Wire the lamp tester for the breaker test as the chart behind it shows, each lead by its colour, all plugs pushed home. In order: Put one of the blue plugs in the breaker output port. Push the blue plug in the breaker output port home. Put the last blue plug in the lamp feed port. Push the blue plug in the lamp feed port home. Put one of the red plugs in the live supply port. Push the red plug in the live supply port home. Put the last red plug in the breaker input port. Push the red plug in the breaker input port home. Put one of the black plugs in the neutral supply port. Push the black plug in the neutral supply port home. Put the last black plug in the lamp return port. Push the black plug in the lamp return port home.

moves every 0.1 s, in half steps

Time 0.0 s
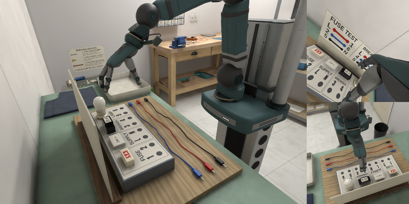C528 R470561396500600500409500459096t515488623i521606624m504606625e575492446

hold
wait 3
R500502500e498490500
Re496484499
Re496484499
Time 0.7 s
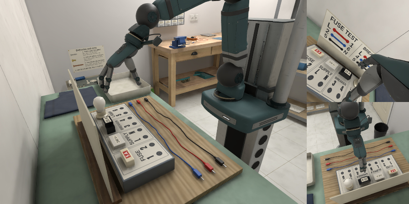C528 R471561396500600500409500459096t515488623i521606624m504606625e574490446

Re496484499
Re496482499
Re494480497
Re494478497
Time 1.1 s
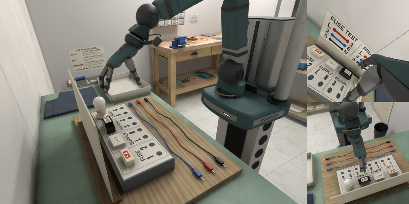C528 R470561396500600500409500459096t515488623i521606624m504606625e573487446

Re493474497
Re493472497
Re491470496
Re491468496
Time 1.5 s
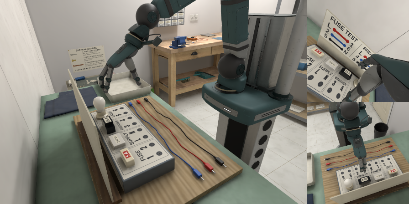C528 R470561395500600500409500459096t515488623i521606624m504606625e572481445

Re489468496
Re487466493
Re487464493
Re485464493
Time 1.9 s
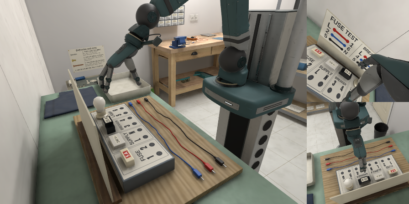C528 R470561396500600500409500459096t515488623i521606624m504606625e569473444

Re483464493
Re483464493
Re481464492
R500502500e479464492
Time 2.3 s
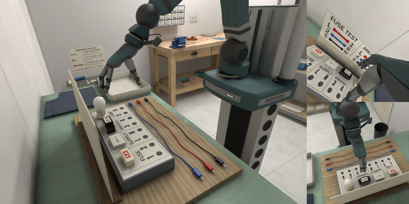C528 R470561396500600500409500459096t515488623i521606624m504606625e565465442

Re479464492
Re480466490
Re479466492
Re478466490
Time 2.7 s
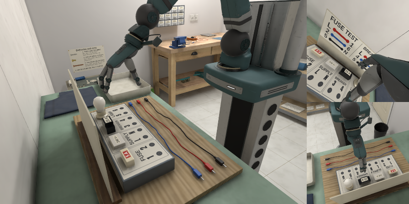C528 R470561395500600500409500459096t515488623i521606624m504606625e561458440

Re478466490
Re476468489
Re476468489
Re476468489
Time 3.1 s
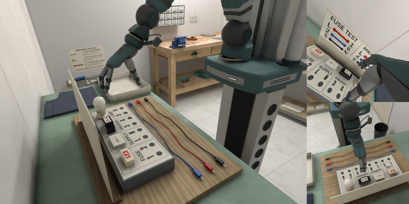C528 R470561395500600500409500459096t515488623i521606624m504606625e556450438

Re476470489
Re476472489
Re476472489
Re474474489
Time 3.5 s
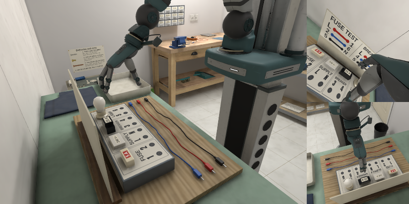C528 R470561395500600500409500459096t515488623i521606624m504606625e550444435

Re474474489
Re474474489
Re474476489
Re474478489
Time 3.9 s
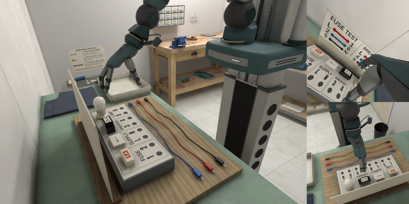C528 R470561395500600500409500459096t515488623i521606624m504606625e544439433

Re474478489
R500498500e474478489
Re474480489
Re474480489
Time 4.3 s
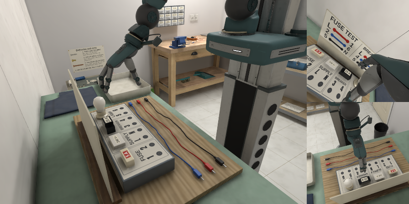C528 R470561395500600500409500459096t515488623i521606624m504606625e539434430

Re474482489
Re478484490
Re481488492
Re485490493
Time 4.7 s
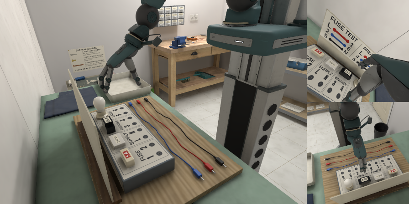C528 R470561395500600500409500459096t515488623i521606624m504606625e533431428

Re489490496
Re489492496
R500498500e491492496
Re493494497
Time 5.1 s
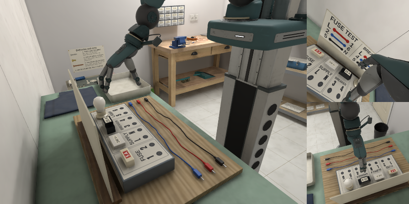C528 R470561395500600500409500459096t515488623i521606624m504606625e531429427

hold
Re494496499
hold
hold
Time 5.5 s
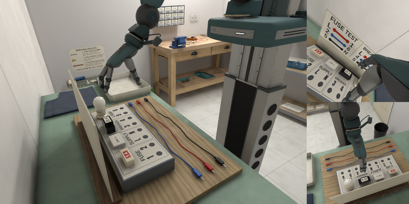C528 R470561395500600500409500459096t515488623i521606624m504606625e530429426

hold
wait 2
Ri499500500m500493500
Ri497500500m500467494
Ri495500500m501445473
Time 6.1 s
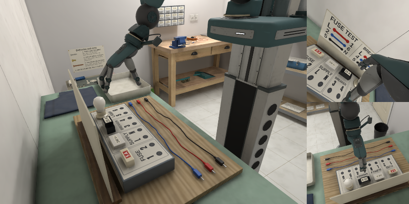C528 R470561395500600500409500459096t515488623i520606624m504594625e530429426

Ri495500500m502450457
Rm502472461
hold
Rm500498492
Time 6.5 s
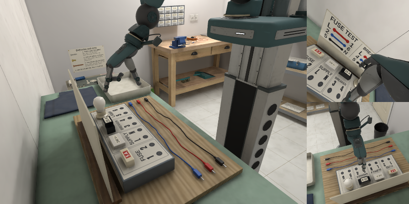C528 R470561395500600500409500459072t515488623i515605624m506544580e530429426

Rm500500494
hold
R502500498500500502500t500507502i500488502
R511504494495502507500t500512502i500483502
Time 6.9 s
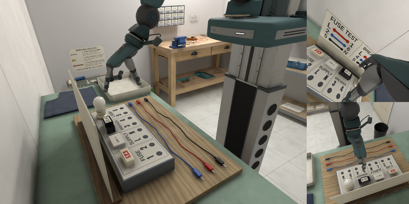C528 R471561395499600500409499459069t515489623i515602625m506544574e530429426

R521510488487502514500t500511501i500485501
R529516479482502519500t500511500i500489500
R533520476477502522500t500509500i500489500
R536522474475502524500t500510500i500489500
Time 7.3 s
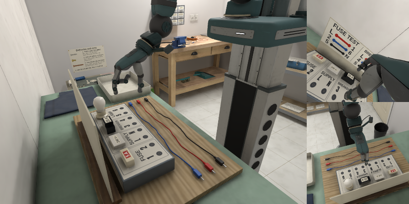C528 R476564391486598488409482462045t515504625i515584626m506544574e528432422

R538522475475502522500t500510500i500489500
R538522473473500521500t500509500i500488500
R536522472473500521500t500509500i500494500
R536522474471498521500t500509500i500494500
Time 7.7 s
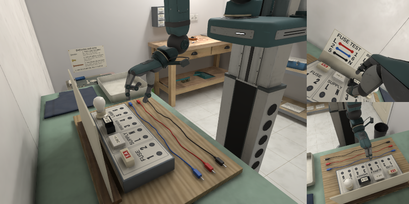C528 R483568385471591469414461468027t515515625i515570626m506544574e522444414

R533520476472498519500t500510500
R529518479477498516500t500503499i500493499
R521514484484498511500t501513497i502485496m500500498
R512508490491498506500t500505499i500496499m500499500
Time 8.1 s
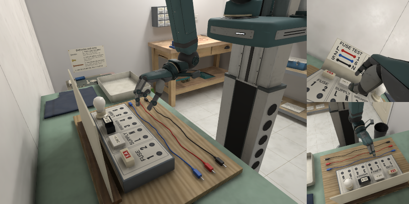C528 R489572380462580454419447474013t516524624i516562625m506544574e518458407

R505502497t501510498i501494498m500500498
Rt499498501i498509502m500500501
Rt499497501i499508502
R503502496498500500500
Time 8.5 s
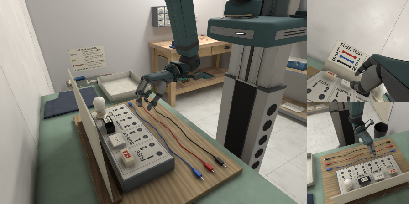C528 R489572380461579453420445475010t515529624i515564625m506544574e518460406

R517510487493498495500
R534520474488496488500
R550530461485494481500
R560536455484492477500
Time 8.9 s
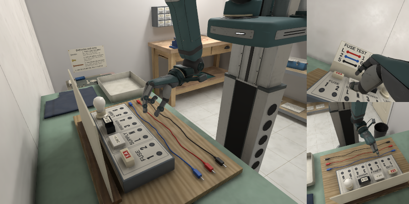C528 R496576374469578445416450476013t515527624i515567626m506544574e520464401

R564538451485492473500
R565538449485492471500
R563538449487492471500
R562538451492492470500
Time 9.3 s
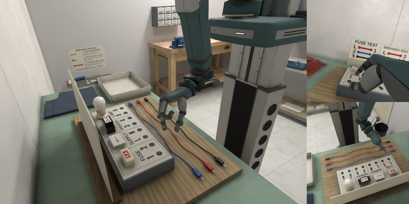C528 R511584363489576436409466476013t515527624i515567626m506544574e526470391

R562536451494494468500
R562536451496494467500
R560534453500494469500
R553530457501496472500
